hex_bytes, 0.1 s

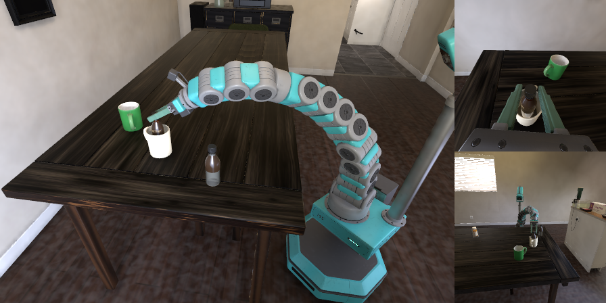R -231 414 773, -81 53 26, 30 0 95, 34. Camera 1324, 1 58 81, 100 -1 0

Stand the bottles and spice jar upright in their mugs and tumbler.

8108037C980080080093F
